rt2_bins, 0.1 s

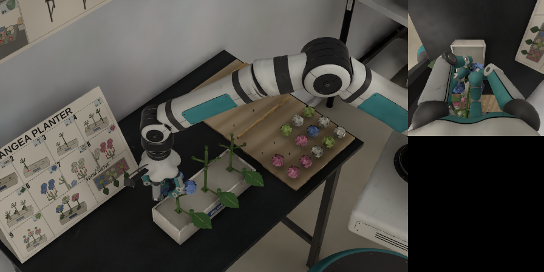R 630 305 167, 0 0 -100, 35 -94 0, 33, tips 0 -24 147, -11 4 125, 17 22 147, 12 -18 98, -25 -8 148. Base. Camera 37 1121 1545, 32 -56 -76, -87 -49 0

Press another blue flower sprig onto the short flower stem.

0 128 128 128 128 128 128 199 128 128 128 128 128 128 128 128 128 128 128 128 128 128 128 128 128 128
